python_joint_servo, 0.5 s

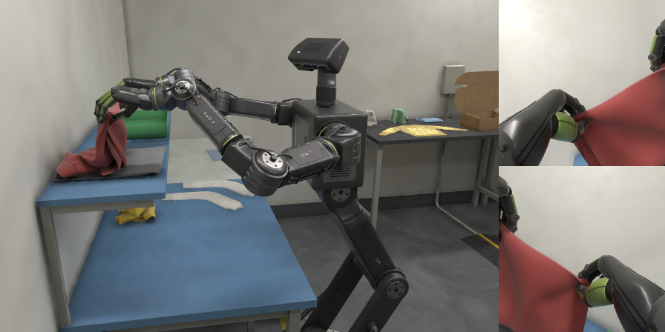R joints 97 18 -69 83 26 -67 64, 680 -17 1331, 68 13 -72, 72 3 69, 0, tips 17 48 121, 23 60 126, 5 57 125, -13 52 122, -28 54 109. L joints 89 38 -55 89 37 -58 45, 682 181 1336, 69 -15 -71, -71 4 -70, 3, tips 15 -45 122, 22 -63 127, 2 -61 126, -13 -55 122, -27 -55 109. Torso joints 476. Base. Camera 486 1350 1574, -14 -94 -31, -99 16 -1
right.servo_j([1.696, 0.312, -1.202, 1.442, 0.452, -1.170, 1.109])
right.gripper.move(0.000)
right.move_thumb(0.017, 0.048, 0.121)
right.move_index(0.023, 0.060, 0.126)
right.move_middle(0.005, 0.057, 0.125)
right.move_ring(-0.013, 0.052, 0.122)
right.move_little(-0.028, 0.054, 0.109)
left.servo_j([1.545, 0.664, -0.957, 1.561, 0.641, -1.017, 0.791])
left.gripper.move(0.003)
left.move_thumb(0.015, -0.045, 0.122)
left.move_index(0.022, -0.063, 0.127)
left.move_middle(0.002, -0.061, 0.126)
left.move_ring(-0.013, -0.055, 0.122)
left.move_little(-0.027, -0.055, 0.109)
torso.move(0.476)
base.move(0.000, 0.000, 0.000)

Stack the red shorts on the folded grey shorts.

right.servo_j([1.660, 0.345, -1.205, 1.548, 0.410, -1.215, 1.156])
right.move_thumb(0.021, 0.078, 0.102)
right.move_index(0.019, 0.035, 0.114)
right.move_middle(0.005, 0.045, 0.119)
left.servo_j([1.497, 0.705, -0.950, 1.653, 0.604, -1.031, 0.837])
left.gripper.move(0.000)
left.move_thumb(0.022, -0.078, 0.100)
left.move_index(0.020, -0.035, 0.114)
left.move_middle(0.004, -0.047, 0.119)
left.move_ring(-0.013, -0.054, 0.121)
